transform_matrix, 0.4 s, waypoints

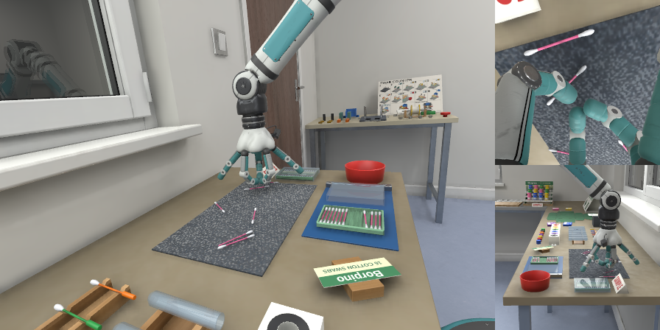R 665 126 22, -1 1 -100, -49 87 2, 13, tips 0 -15 133, 113 -37 129, 9 11 133, -8 11 133, -113 -37 129. Base. Camera 300 669 246, 57 -78 -25, -82 -57 -11
matrix: -0.870 -0.493 -0.012 0.665 -0.493 0.870 0.012 0.126 0.004 0.016 -1.000 0.022; gripper: 0.013; thumb: 0.000 -0.015 0.133; index: 0.113 -0.037 0.129; middle: 0.009 0.011 0.133; ring: -0.008 0.011 0.133; little: -0.113 -0.037 0.129
base: 0.000 0.000 0.000

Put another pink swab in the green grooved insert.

matrix: -0.901 -0.434 0.007 0.679 -0.434 0.901 0.002 0.122 -0.007 -0.001 -1.000 0.011; index: 0.113 -0.036 0.129; middle: 0.008 0.011 0.133
